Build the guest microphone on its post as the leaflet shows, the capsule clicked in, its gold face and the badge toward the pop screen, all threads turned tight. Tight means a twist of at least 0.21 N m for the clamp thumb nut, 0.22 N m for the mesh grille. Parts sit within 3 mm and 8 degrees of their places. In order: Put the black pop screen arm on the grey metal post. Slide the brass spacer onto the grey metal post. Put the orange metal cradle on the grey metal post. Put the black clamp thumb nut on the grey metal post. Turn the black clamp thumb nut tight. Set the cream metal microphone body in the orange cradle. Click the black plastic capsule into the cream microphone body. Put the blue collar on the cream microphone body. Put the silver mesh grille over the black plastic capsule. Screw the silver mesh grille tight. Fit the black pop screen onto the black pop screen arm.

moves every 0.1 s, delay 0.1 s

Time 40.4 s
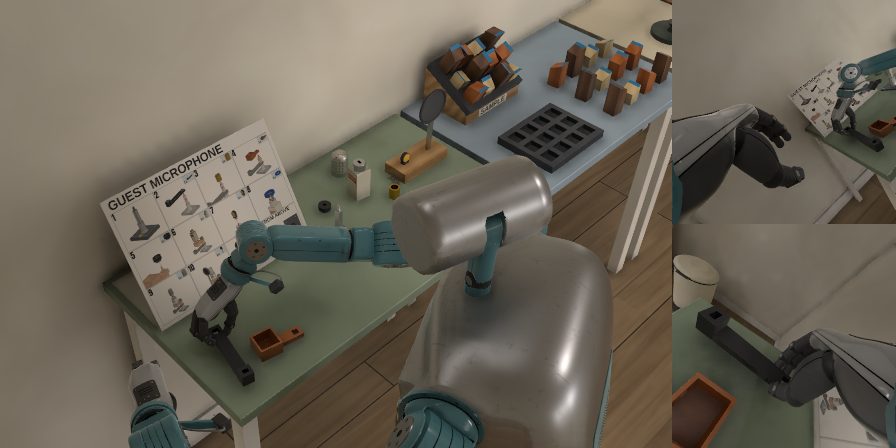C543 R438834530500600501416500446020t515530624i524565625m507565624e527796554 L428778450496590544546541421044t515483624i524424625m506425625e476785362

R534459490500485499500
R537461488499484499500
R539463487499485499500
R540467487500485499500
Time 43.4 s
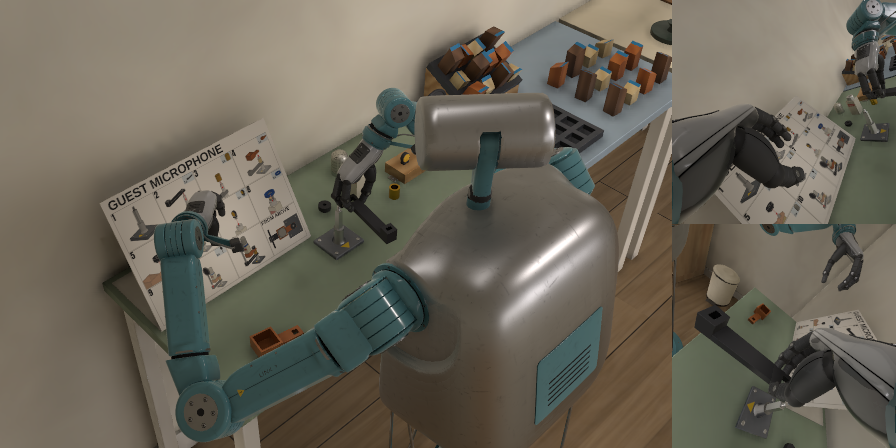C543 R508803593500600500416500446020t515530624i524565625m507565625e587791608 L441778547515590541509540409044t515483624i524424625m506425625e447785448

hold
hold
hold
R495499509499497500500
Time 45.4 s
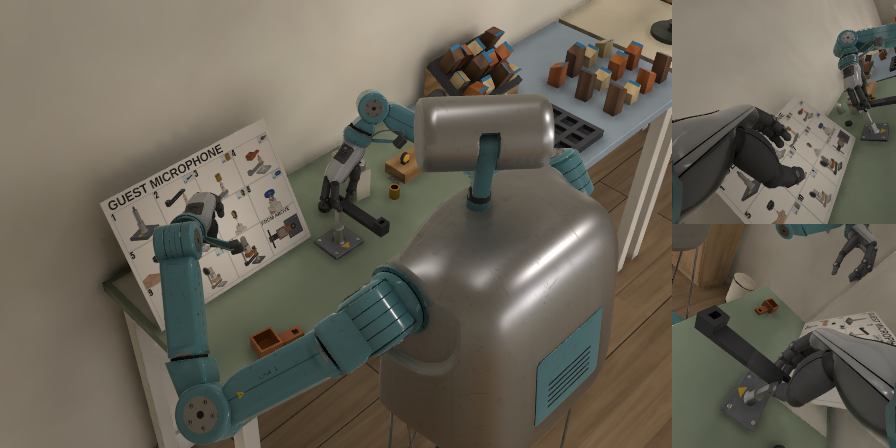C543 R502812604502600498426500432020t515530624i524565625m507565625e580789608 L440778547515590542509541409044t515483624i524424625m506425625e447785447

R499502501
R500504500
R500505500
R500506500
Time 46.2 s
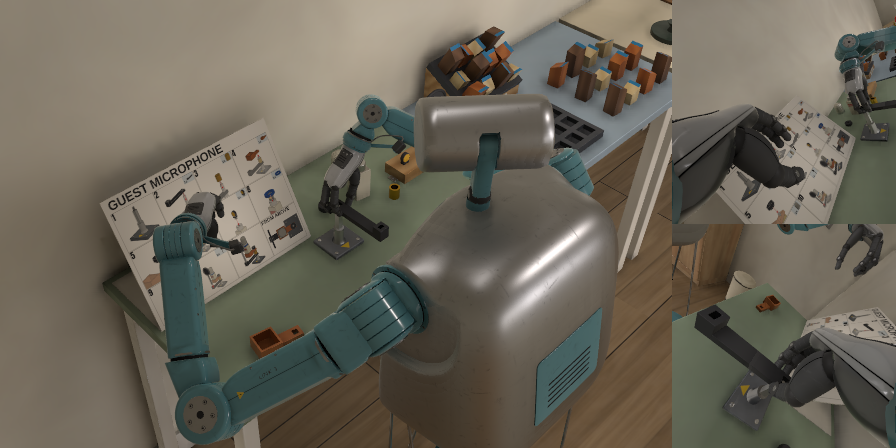C543 R501816604502600498426501433020t515530624i524565625m507565625e580790607 L440778547515590542509541409044t515483624i524424625m506425625e447785447

R500505500
R500505500
R500506500
R500506500
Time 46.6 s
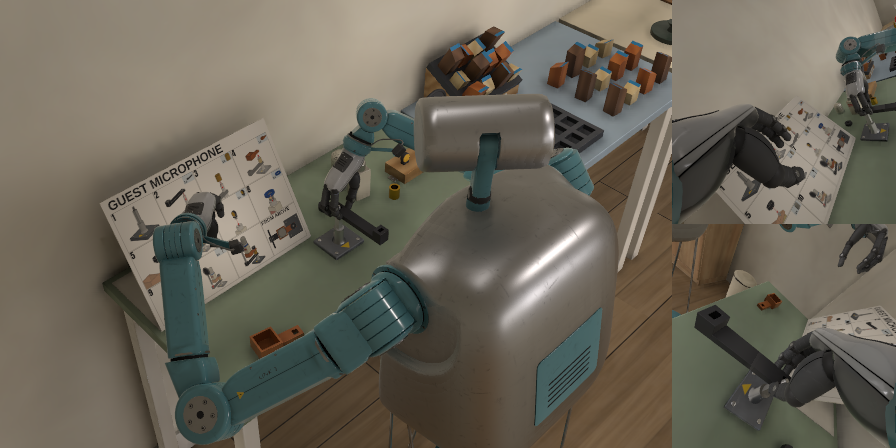C543 R501818604502600498426501433020t515530624i524565625m507565625e581791607 L440778547515590542509541409044t515483624i524424625m506425625e447785447

R500506500
R500505500
R500505500
R500506500
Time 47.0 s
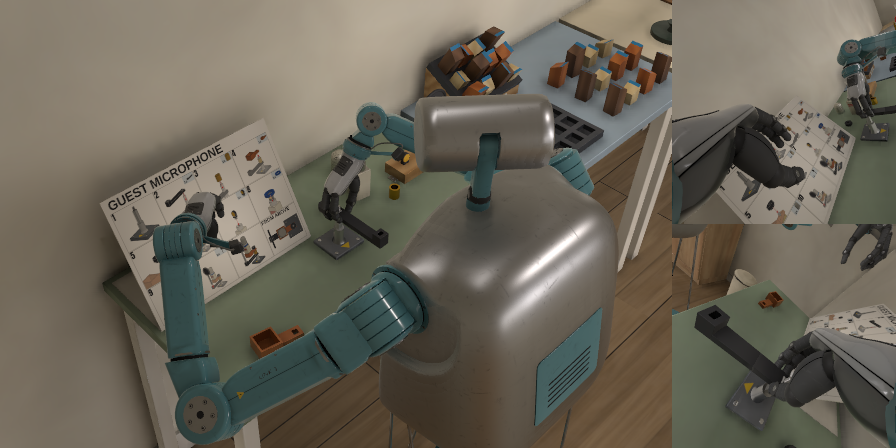C543 R501820604502600498426501433020t515530624i524565625m507565625e581792606 L440778547515590542509541409044t515483624i524424625m506425625e447785447

R500506500
R500506500
R500505500
R501505500
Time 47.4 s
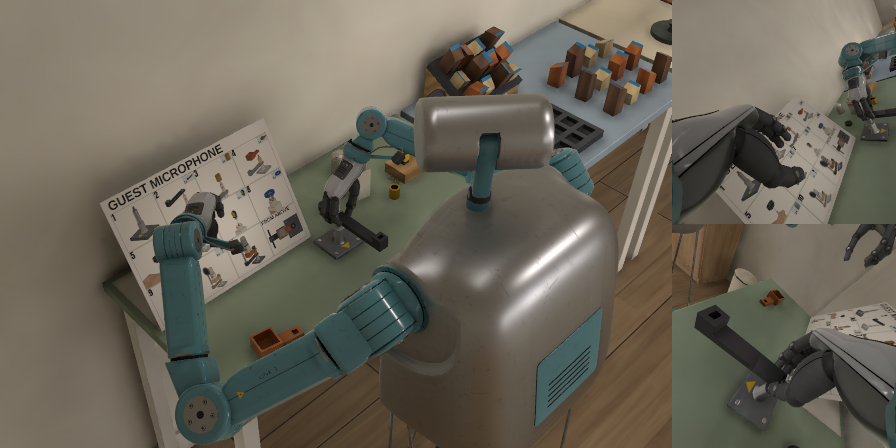C543 R501823604502600498426501433020t515530624i524565625m507565625e582793605 L440778547515590542509541409044t515483624i524424625m506425625e447785447

R501506500
R500506500
R500506500
R500506500
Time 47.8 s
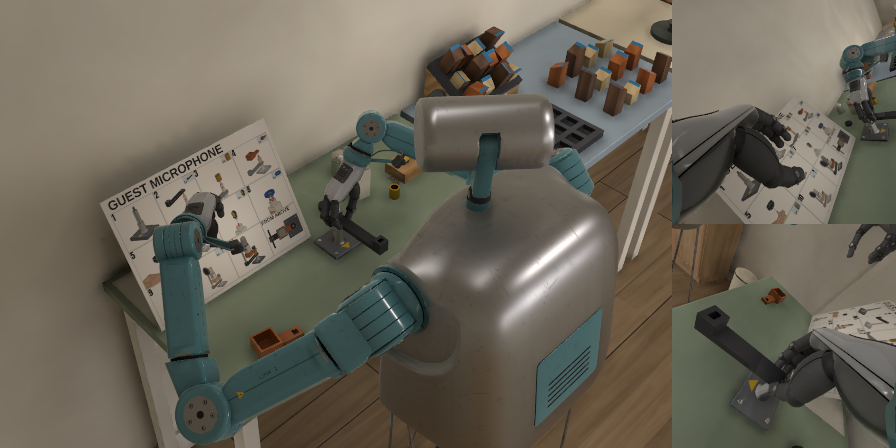C543 R501825604502600498426501433020t515530624i524565625m507565625e582794605 L440778547515590542509541409044t515483624i524424625m506425625e447785447

R500506500
R500505500
R500505500
R500506500
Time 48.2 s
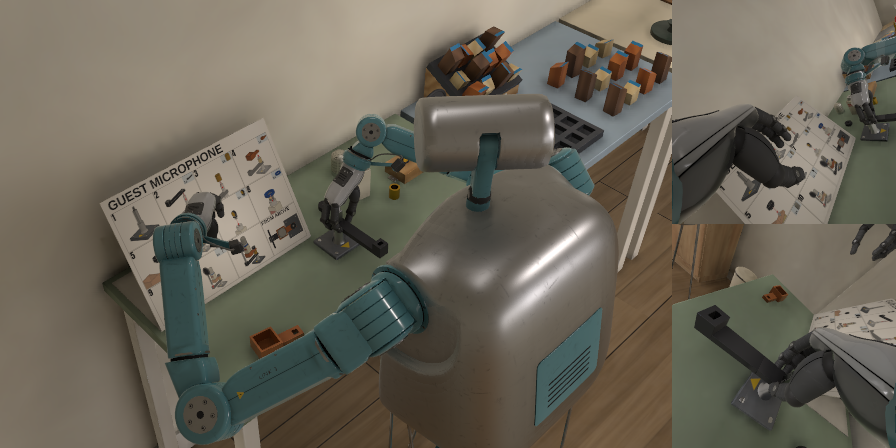C543 R501828604502600498426501433020t515530624i524565625m507565625e582794604 L440778547515590542509541409044t515483624i524424625m506425625e447785447

R500505500t505532486m499484493
R500504500
hold
hold
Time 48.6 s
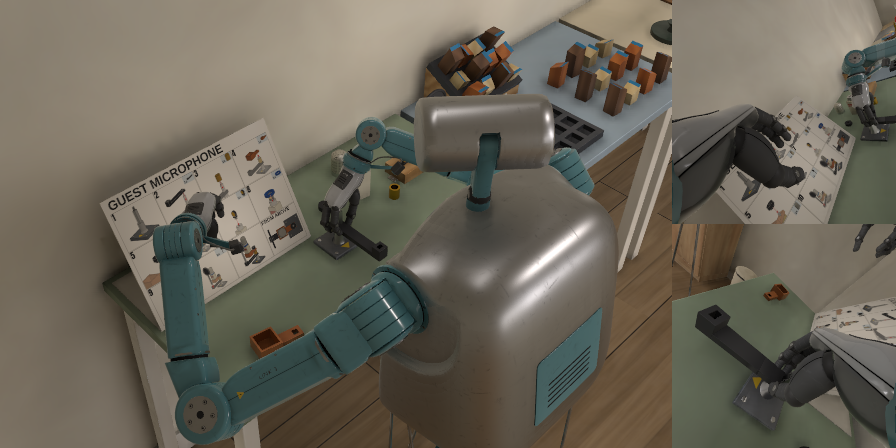C543 R501830604502600498426501433020t516530624i524565625m507565624e582795604 L440778547515590542509541409044t515483624i524424625m506425625e447785447

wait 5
Rt503525490i498487496m499488495
Rt501509498i499496499m500496499
Rt500499500i500501500m500501500
Rt500499500i500501500m500501500
Rt500499500i500502500m500502500
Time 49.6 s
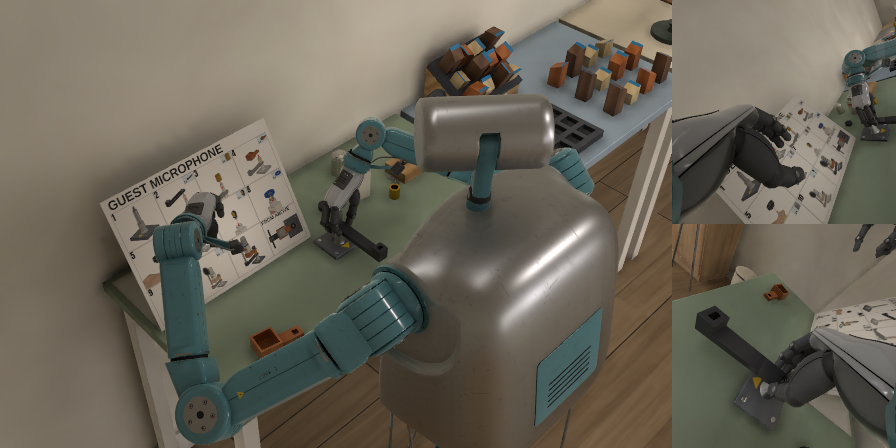C543 R501830604502600498426501433023t516528624i524566625m507567625e582795604 L440778547515590542509541409044t515483624i524424625m506425625e447785447

Rt500498500i500502500m500502500
Rt500493500i500506500m500506500
Rt500492500i500506500
Rt500494500i500503500
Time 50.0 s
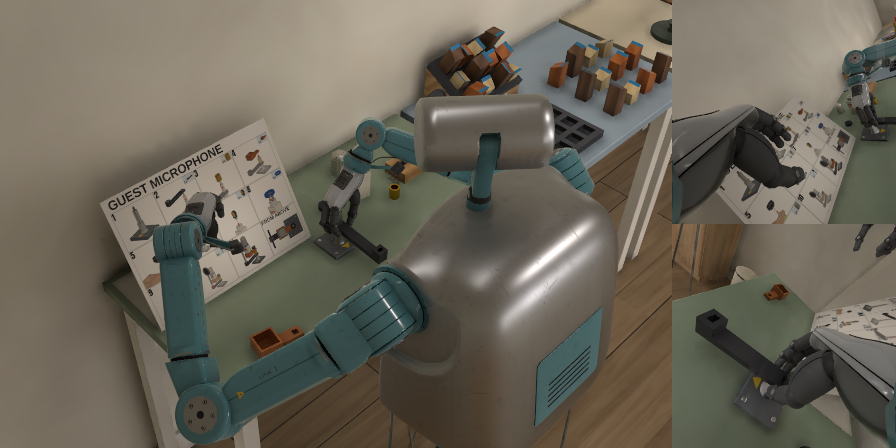C543 R502830604502600498426501433031t515524624i524571625m507571625e582795604 L440778547515590542509541409044t515483624i524424625m506425625e447785447

Rt500498500m499501500
Ri499500500
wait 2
R500490500
R500479500
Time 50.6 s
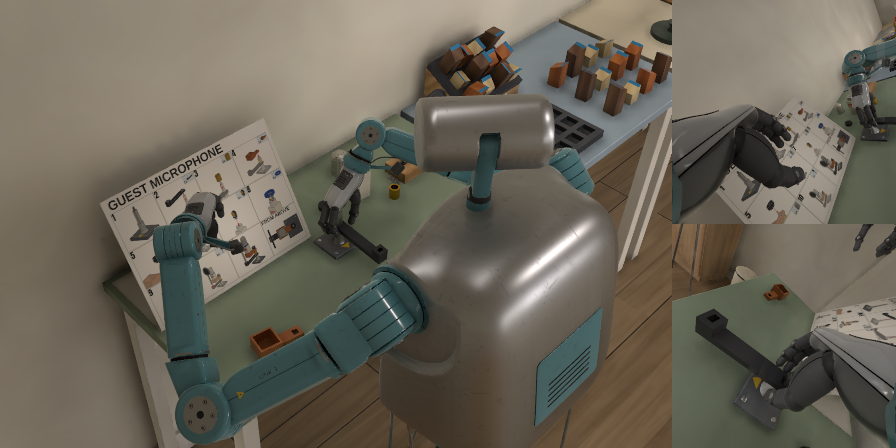C543 R501830604502600498426501433037t515521624i523573625m506573625e582795604 L440778547515590542509541409044t515483624i524424625m506425625e447785447

R500473500
R500471500t500496500i500504500m500504500
R501469501500501500500t500495500i500506500m500505500
R503468503501502501500
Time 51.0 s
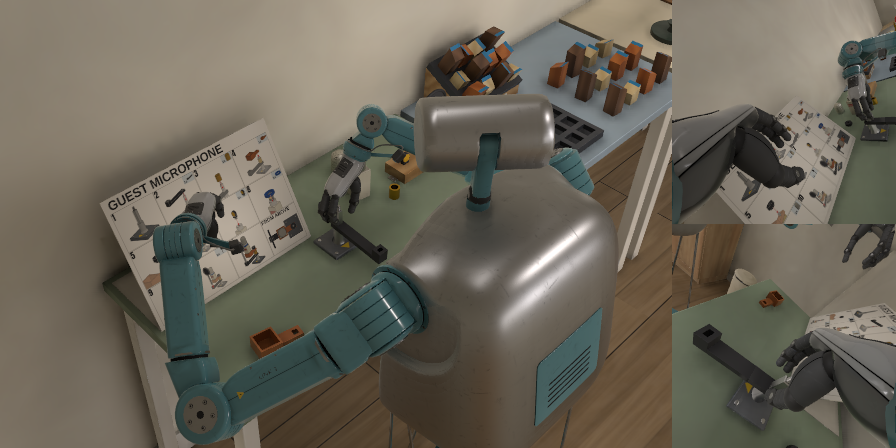C543 R502820604502600498426501433038t515520624i523573625m506574625e581792606 L440778547515590542509541409044t515483624i524424625m506425625e447785447

R512470513504503503500
R521472526506505505500
R529482536507506507500
R533493541508506507500
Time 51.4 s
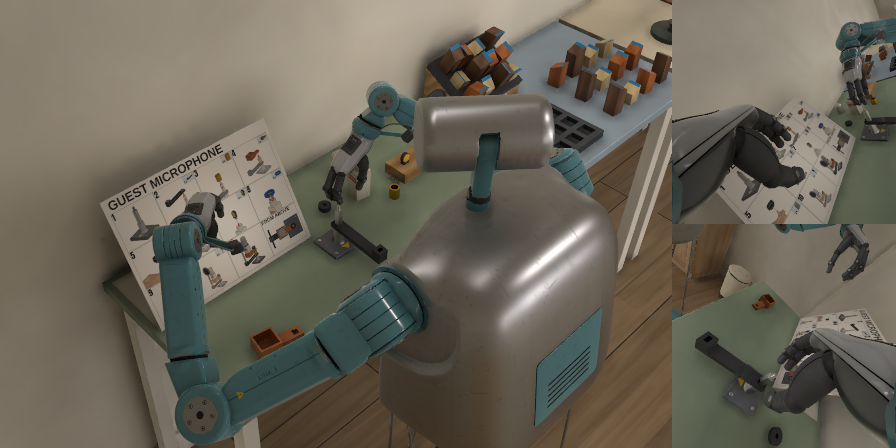C543 R506807610498600504422501437047t515516624i523578625m506578625e586787610 L440778547515590542509541409044t515483624i524424625m506425625e447785447

R535503542508505506500
R535509542508505506500
R534516541509506506500
R532521540509506505500
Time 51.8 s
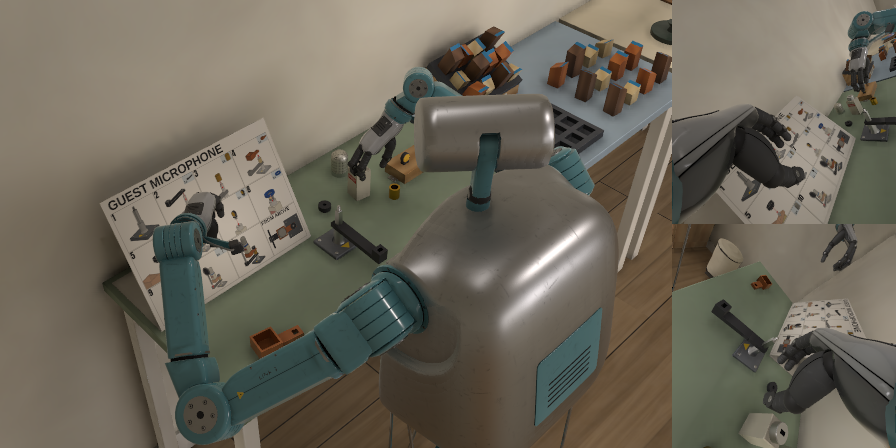C543 R520807628489598516417500444047t515516624i523579625m506578625e603787612 L440778547515590542509541409044t515483624i524424625m506425625e447785447

R529528535509506505500
R525534530509506505500
R517535519507505504500
R508531509505503502500
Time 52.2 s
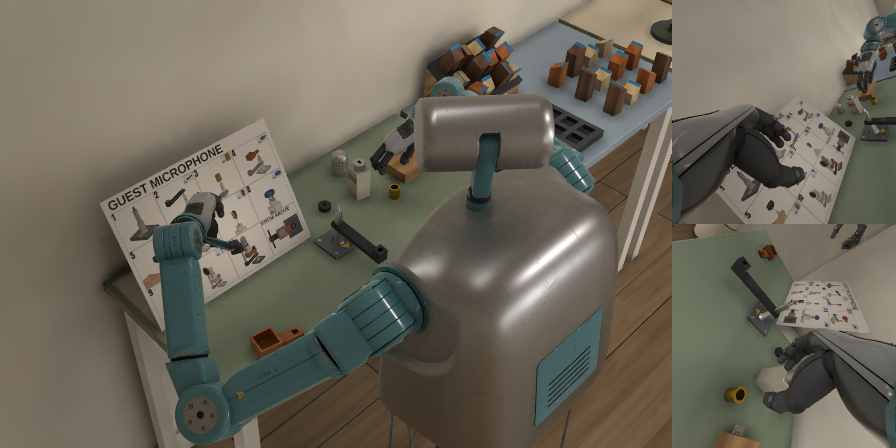C543 R533818643483594529413500451047t515516624i523579625m506578625e618789607 L440778547515590542509541409044t515483624i524424625m506425625e447785447

R502521502
R500512500
R500506500
hold
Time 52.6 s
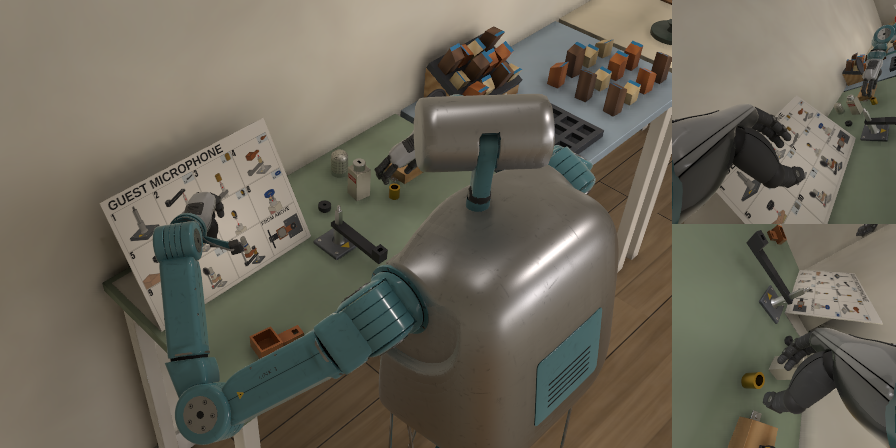C543 R535827646483592534411500453047t515516624i523579625m506578625e621792604 L440778547515590542509541409044t515483624i524424625m506425625e447785447

hold
hold
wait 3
R500508501501500501500
R499517502
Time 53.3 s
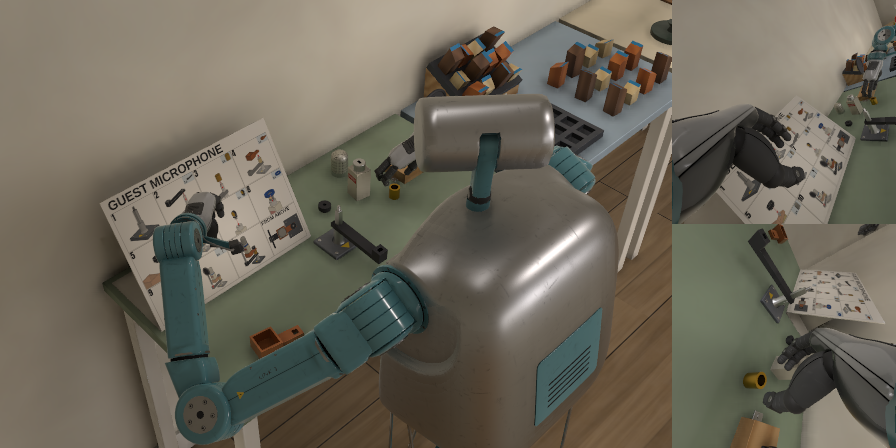C543 R535828645483592534411501453047t515516624i523579625m506578625e621792604 L440778547515590542509541409044t515483624i524424625m506425625e447785447

R499522502500500501500
R499521502
R500519501
R500515500
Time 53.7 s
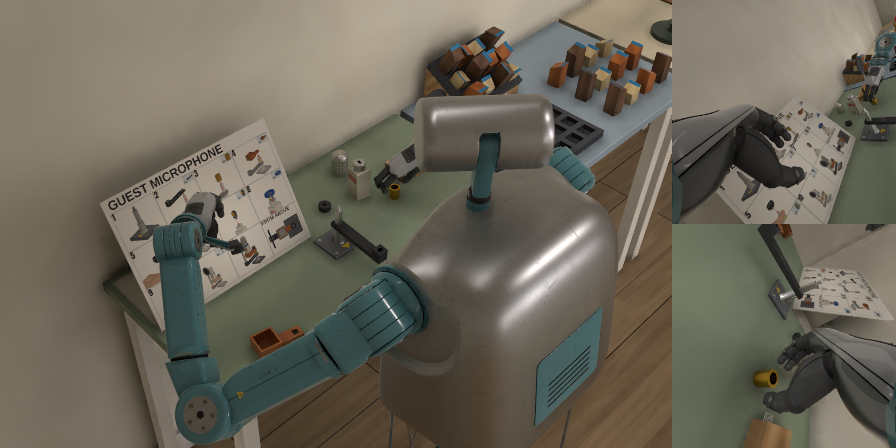C543 R534836646481592534412500453047t515516624i523579625m506578625e620795602 L440778547515590542509541409044t515483624i524424625m506425625e447785447

R500509499
hold
hold
Rt500503500i500498500m500498500
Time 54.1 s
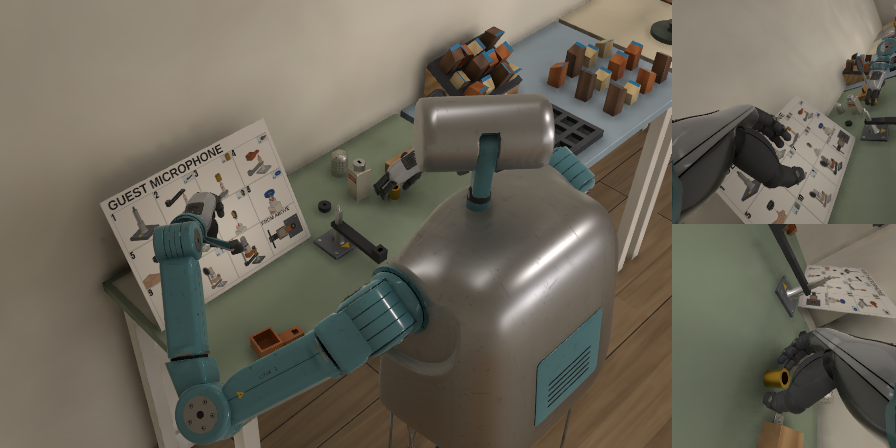C543 R534840646481592535411500453047t515516624i523579625m506578625e620797601 L440778547515590542509541409044t515483624i524424625m506425625e447785447

Rt500509500i500492500m500492500
Rt500512500i500488500m500489500
Rt500511500i500488500m500489500
Rt500503500i500495500m500496500
Rt500503500m500498500
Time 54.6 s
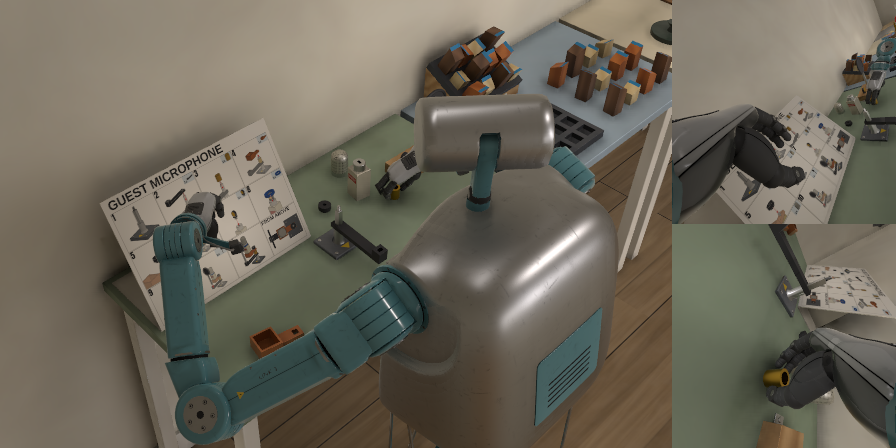C543 R534840646481592535411500453026t515526624i524568625m506568625e620797601 L440778547515590542509541409044t515483624i524424625m506425625e447785447

Rt501509498i500496499m500496499
Rt501515496i499493498m500493498
hold
Rt501513496i499492498m500493497
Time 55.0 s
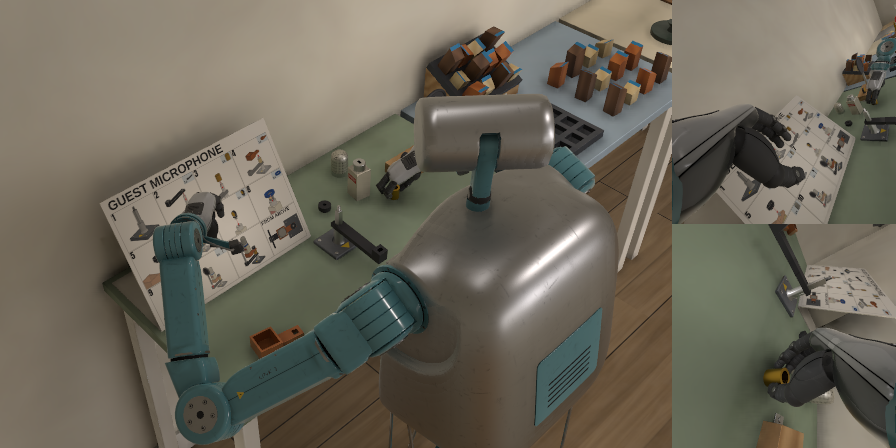C543 R534840646481592535411500453020t516530624i524566625m506565625e620797601 L440778547515590542509541409044t515483624i524424625m506425625e447785447

Rt501513496m500492497
Ri499492498
Rt501514496
Ri499492498
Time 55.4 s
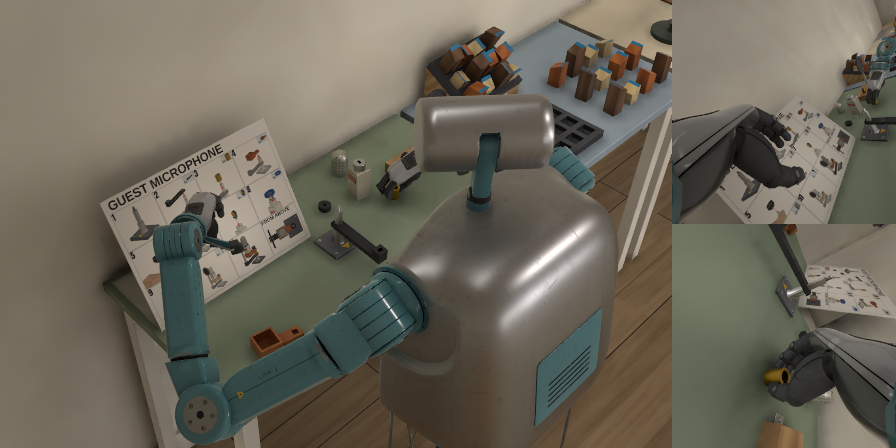C543 R534840646481592535411500453019t516530624i524565625m507564624e620797601 L440778547515590542509541409044t515483624i524424625m506425625e447785447

Rt501515496
hold
hold
R500489499500499500500
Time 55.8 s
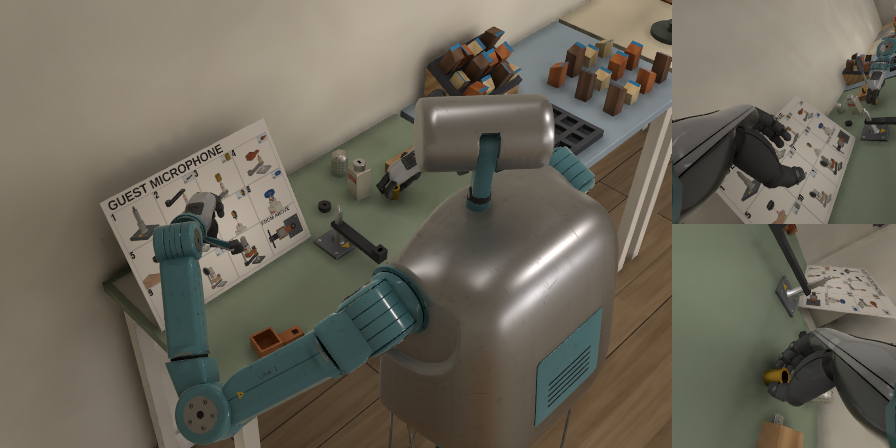C543 R534840646481592535411500454019t516530624i524565625m507564624e620797601 L440778547515590542509541409044t515483624i524424625m506425625e447785447

R498477497500498500500
R491465490500497500500
R484460481500495500500
R478460473500494500500
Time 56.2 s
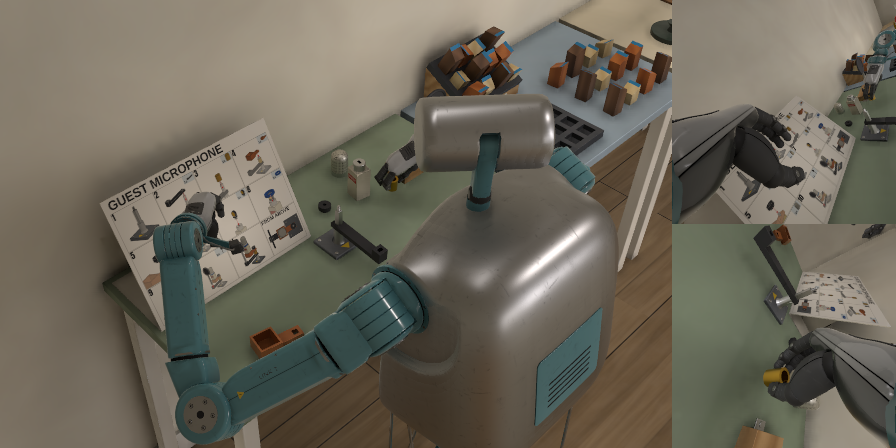C543 R532829643480592534413500450019t516530624i524565625m507564624e620794603 L441778547515590542509541409044t515483624i524424625m506425625e447785447

R474464469499494500500
R471468466499494500500
R469471463499493500500
R468474461499493500500
